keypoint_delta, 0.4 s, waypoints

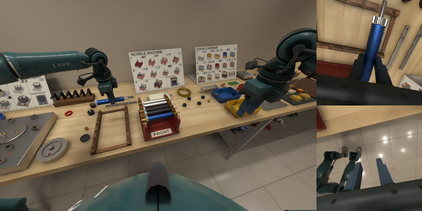R 309 266 264, -1 100 -1, 96 1 26, 32. L -235 340 423, -3 100 7, -27 -8 96, 24. Base. Head 0 42. Camera 491, 0 67 74, 100 0 0

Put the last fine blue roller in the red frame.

R500500500 L664510403480463570465476621 B500500500
